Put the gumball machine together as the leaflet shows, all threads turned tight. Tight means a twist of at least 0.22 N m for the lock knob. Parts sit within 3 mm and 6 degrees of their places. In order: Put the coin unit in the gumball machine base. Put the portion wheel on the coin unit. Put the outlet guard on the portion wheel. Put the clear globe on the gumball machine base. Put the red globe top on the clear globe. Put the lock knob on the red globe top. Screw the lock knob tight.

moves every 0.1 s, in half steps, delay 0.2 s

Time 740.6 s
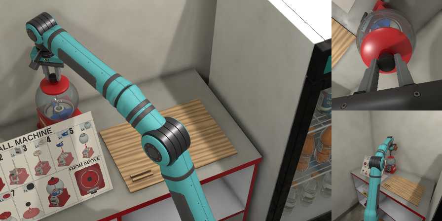C547 R403828596503600506406500534028

R504500500500642500500
R504500499500644500500
R504500498500638500500
R504500500500616500500
R504500499500586500500
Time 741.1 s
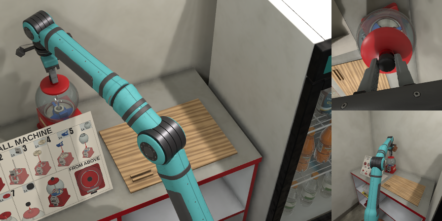C547 R403828596507600501488500599028

R504500500500550500500
hold
hold
hold
hold
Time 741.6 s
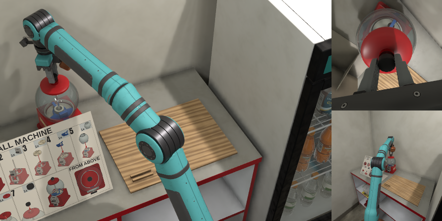C547 R403828596507600499517500599028

R504500499500502500510
hold
hold
hold
R502494498500496500500
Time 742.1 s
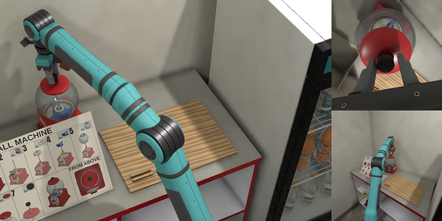C547 R404828596507600499518500598038

R502494498500480500500
R502494500500458500500
R504496499500424500500
R504496500500394500500
R502496500500374500500
